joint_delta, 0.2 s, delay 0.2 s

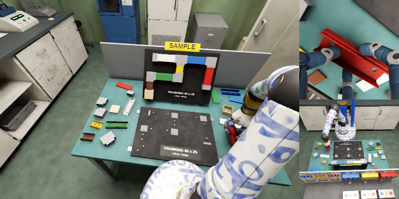R joints 30 22 -1 112 -8 55 -29, 371 -218 944, -20 -3 -98, 98 8 -20, 38, tips 0 -24 144, 26 11 146, -26 11 146. Torso joints 532. Base. Camera 17 160 1554, 65 8 -76, 12 -99 0

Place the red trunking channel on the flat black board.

R398486532533529495656485t500500500i491499497m509499498 B500500500
